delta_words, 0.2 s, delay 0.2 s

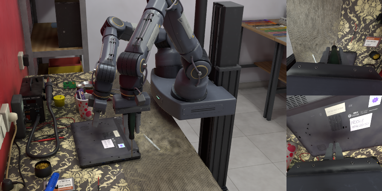R -193 676 1232, -24 97 -3, 15 1 -99, 7. L -33 552 964, 0 100 0, -97 0 -24, 26. Base. Camera 747, 0 41 91, 100 -1 0

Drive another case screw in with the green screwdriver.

R right 5 tipaway 2 ccw 1 tipright 14 open 2 L right 0 close 26 B500500500
